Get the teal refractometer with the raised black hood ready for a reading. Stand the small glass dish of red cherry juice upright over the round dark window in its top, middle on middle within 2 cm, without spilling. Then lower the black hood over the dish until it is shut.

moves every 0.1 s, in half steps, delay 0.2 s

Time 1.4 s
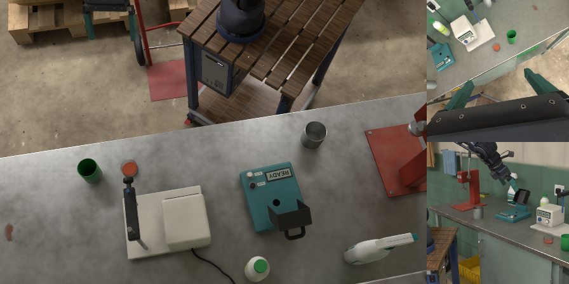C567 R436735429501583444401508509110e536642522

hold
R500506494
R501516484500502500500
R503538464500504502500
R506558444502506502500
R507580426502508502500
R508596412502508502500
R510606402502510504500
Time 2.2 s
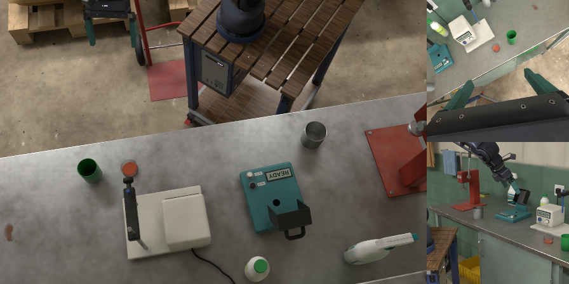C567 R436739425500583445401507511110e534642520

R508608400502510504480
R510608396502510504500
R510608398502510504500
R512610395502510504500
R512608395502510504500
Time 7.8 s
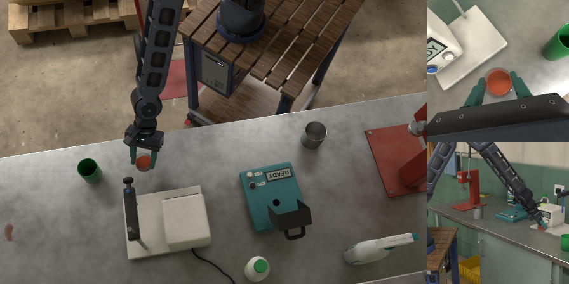C567 R454806361487585448403500524053e495663466

R652488490502484500500e564480503
R652490488502484500500e566484501
R652490486500484500500e568486499
R652490486500484500500
R652492486500484500500
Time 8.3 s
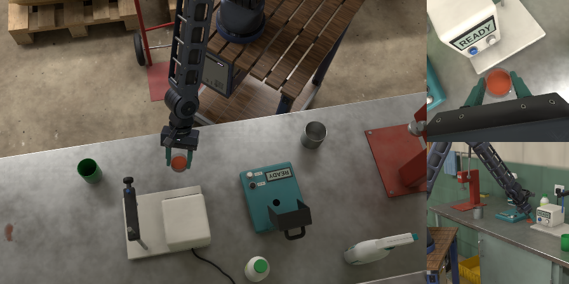C567 R483803359493585448401500514053e508658467

R651490484500484500500
R651490482500484498500
R651490482500484498500
R649490480500484500500
R649492480500484500500
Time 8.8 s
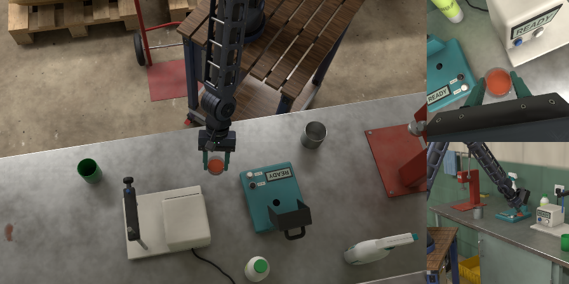C567 R512802355499585447400500503053e523656466

R647494480500484500500
R637500478500484500500
R625504479500486500500
R603508476500488500500
R583512477500492500500
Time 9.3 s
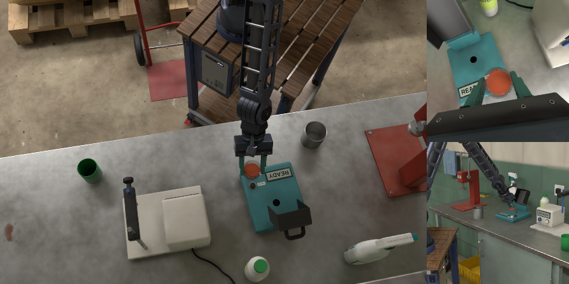C567 R541801351504585447400500493053e539656464

R557514478500494500500
R539514480
R519510485
R510504492500498500500
hold
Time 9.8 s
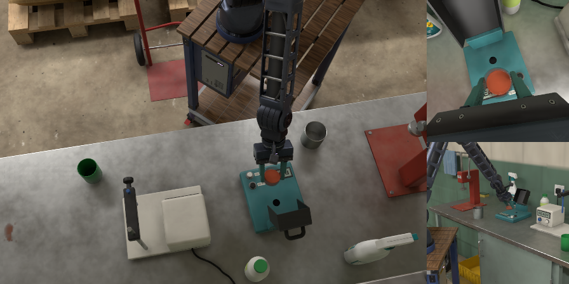C567 R554803347507585448401500488053e548658460

hold
R500500500
hold
R502502494
R503504484
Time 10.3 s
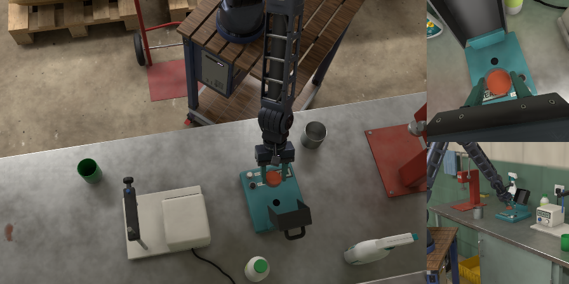C567 R555804346507585448401500487053e548659459

R509508468
R512514451498500500500
R514520441
R514524439
R512530445
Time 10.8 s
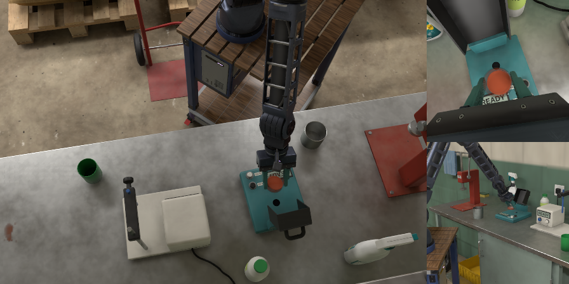C567 R556805341507585448401500487053e550661456

R510532456
R507536468
R505532478
R503530486
R504524492
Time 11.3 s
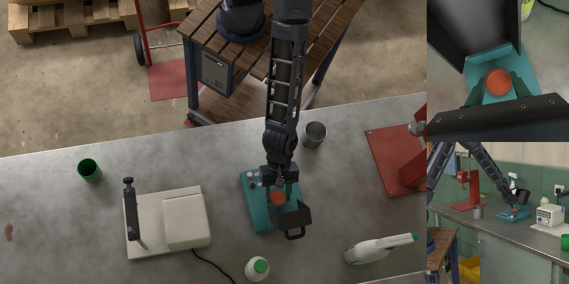C567 R558811332507585447401500487053e552667446

R502518496500500500527
hold
hold
hold
hold
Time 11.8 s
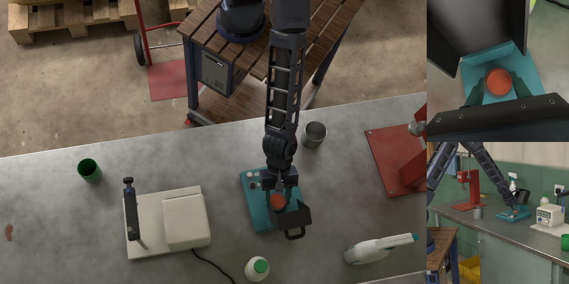C567 R559815330507585447401500487053e550670442

hold
hold
hold
hold
hold
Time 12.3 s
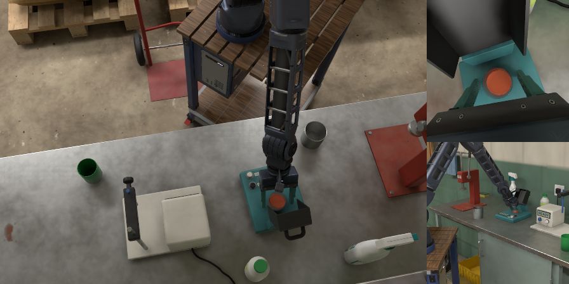C567 R559815330507585447401500487080e550670442

R500486506
R498468510500500500530
R497436518e514466551
R495410520502498500500e525456571
R499384514504494500500e537454583
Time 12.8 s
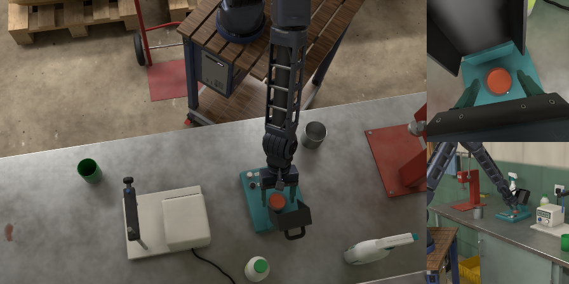C567 R559813331507585447401500487080e551669443

R502368500506492502500e547460580
R509368476508490502500
R512378453508490502500
R514402441508492502500
R514424439506492502500
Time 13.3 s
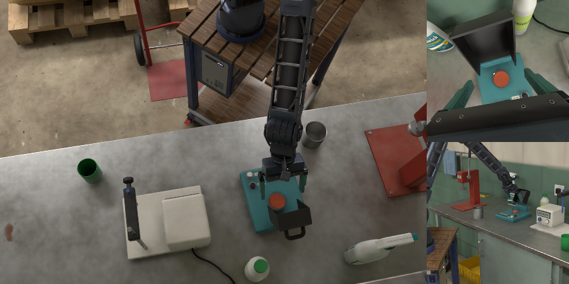C567 R559790331509586450402500483110e557661457

R514448449
R510466462504496500500
R507480476502498500500
hold
hold
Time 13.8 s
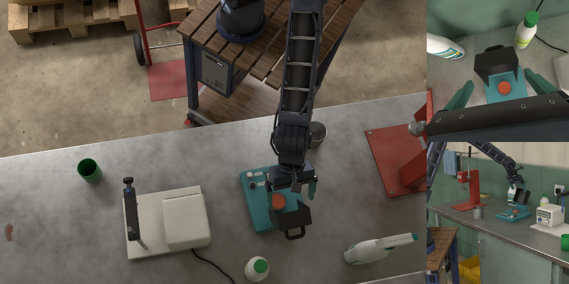C567 R561778321510588454402500478110e562662457

hold
R500500500
hold
R502504494
R503510484502500500500
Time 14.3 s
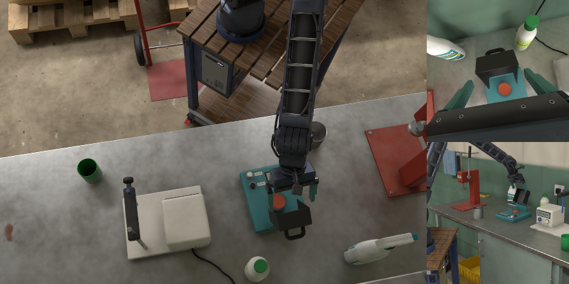C567 R561777320511588454402500478110e562663456

R507520470504500502500
R510530458506500502500
R512536451506500502497
R512534451
R508528458
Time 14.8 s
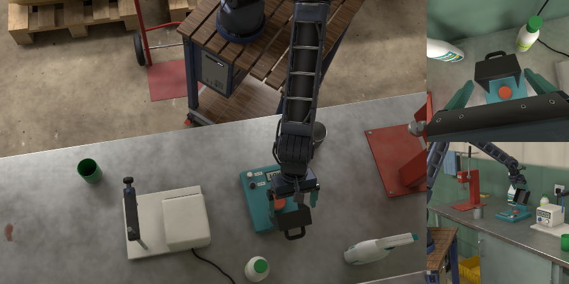C567 R563780316510589456402500478110e564665452

R507520468500500500496
R505512478
R504508488500500500497
hold
R500500498500500500497
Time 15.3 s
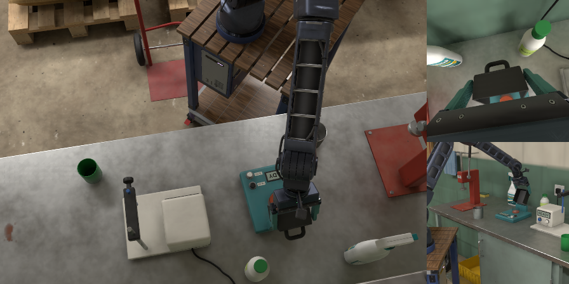C567 R564785309510590457402500478103e566671444

hold
R498498500500500500497
hold
R500500500500500500497
R500500500
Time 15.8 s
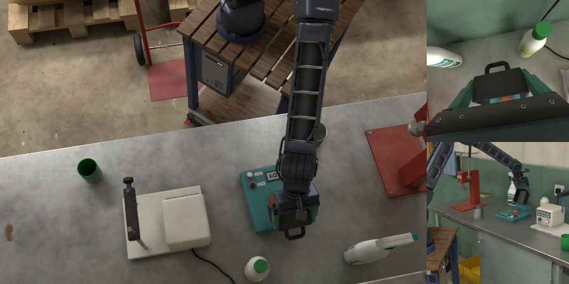C567 R564785308510590457402500478097e566672443

R500500502
R498496508498500500500
R497492518496500500500
R493490534494500498496
R490488548492500498509
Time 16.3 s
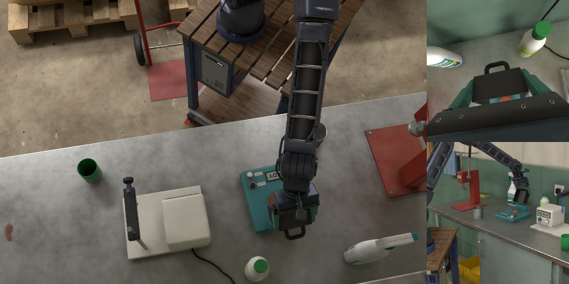C567 R564785308510590457402500478096e566672443

R485492565488500498500
R481498575486500499500
R481508581486500497500
R481518583486500497500
R483532579486500495500
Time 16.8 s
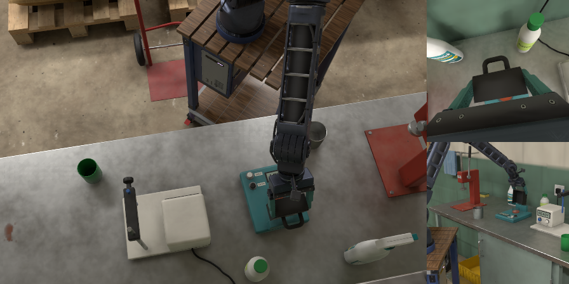C567 R562783319511586450402500478096e561665451

R483538575486500497500
R486540559488500496500
R490536544490500498500
R493532532492500498500
R495530526494500498500
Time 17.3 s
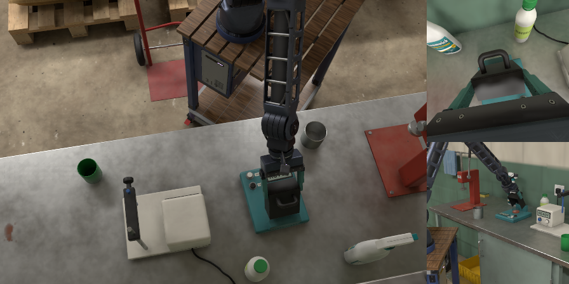C567 R558790333513580442402500478096e548658459

R495532524494500498500
R495532520494500498500
R497534518492500498500
R497536516492500498500
R497542514492500498500e405530470
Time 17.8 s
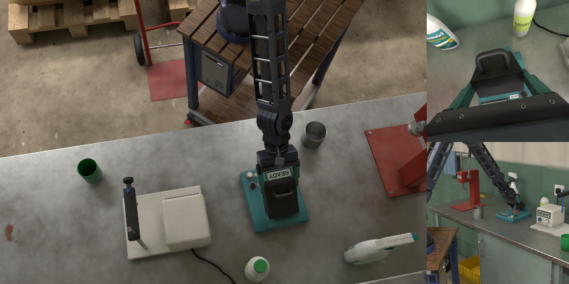C567 R557796338514577438402500478096e531659458

R496548512490500498500e408538462
R498554510490498498500
R498554506490498498500
R500548502490498496500
R500542498492500498500
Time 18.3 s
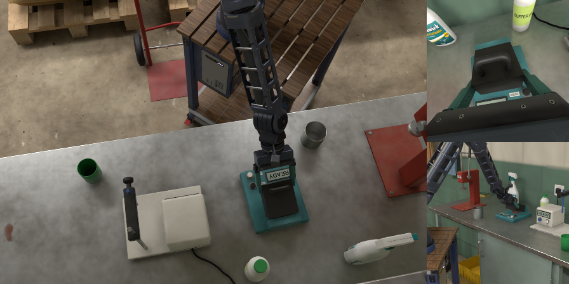C567 R557805340515573434402500478096e512665452

R502534496494500498500
R502526496
R502518496496500500500
R502512498498500500500
hold
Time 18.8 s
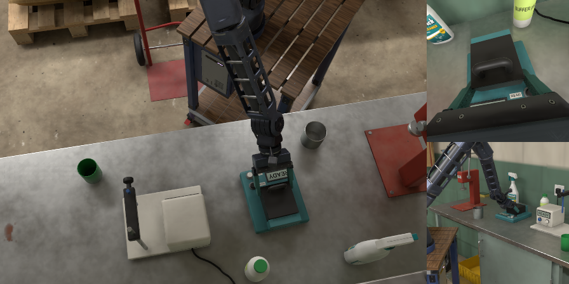C567 R557812340516570430402500478096e501673445

hold
R500502500
hold
R500500500500500500514
hold
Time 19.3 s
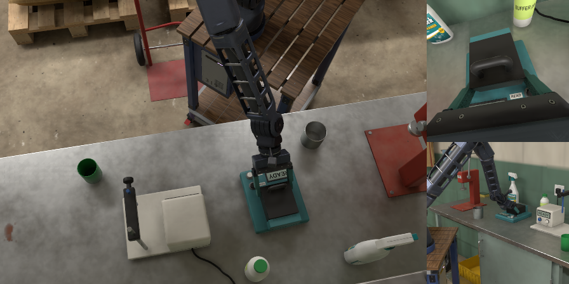C567 R557813340516569430402500478096e499675443

hold
hold
hold
hold
R500498502
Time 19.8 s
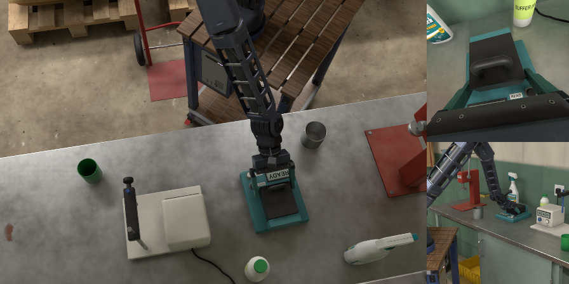C567 R557813340516569430402500478110e499675443

R498490506502500500500
R497478514504500502500
R493456528508500502500
R492436540510500504500
R488416555514500503500
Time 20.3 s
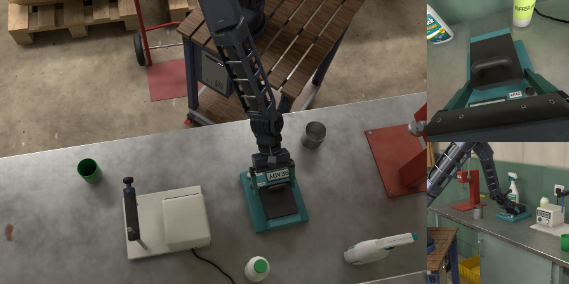C567 R557811341516570430402500478110e500674444

R487406563516500503500
R486410561514500503500
R488424553512500502500
R490436544510500502500
R491444536510500502500
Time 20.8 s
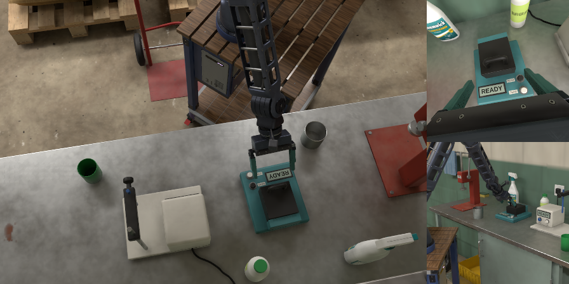C567 R554796351514576437402500478110e515658463

R493446534508500502500
R493454530508500502500
R493460526506500502500
R495474518
hold
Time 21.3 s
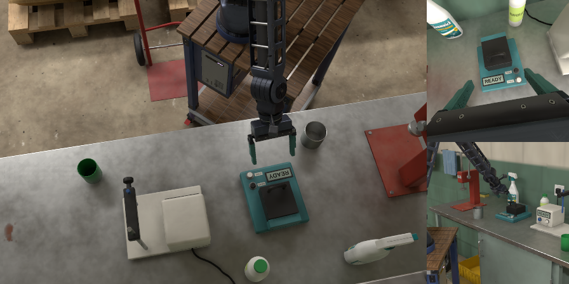C567 R553785359514580441402500478110e533650479

R498494504
hold
hold
hold
hold
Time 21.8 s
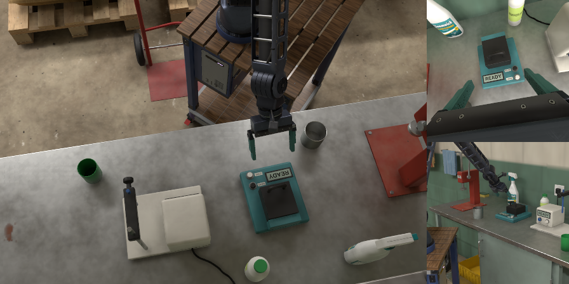C567 R552783360513581442402500478110e538648484

hold
hold
hold
hold
hold
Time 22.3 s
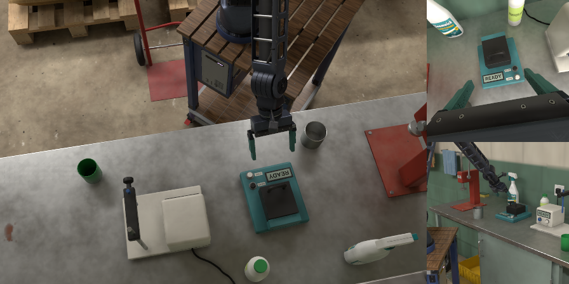C567 R552783360513581443402500478110e538648484

hold
hold
hold
hold
hold
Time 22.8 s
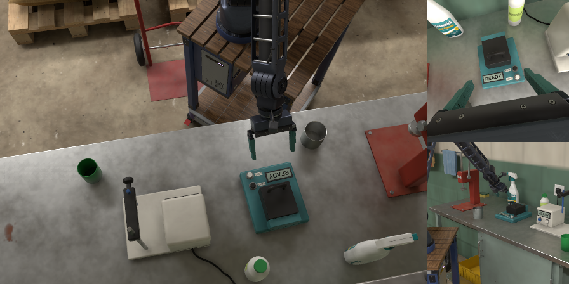C567 R552783360513581443402500478110e538648484

hold
hold
hold
hold
hold
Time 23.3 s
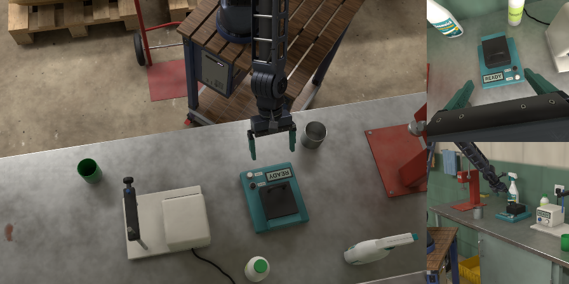C567 R552783360513581443402500478110e538648484

done
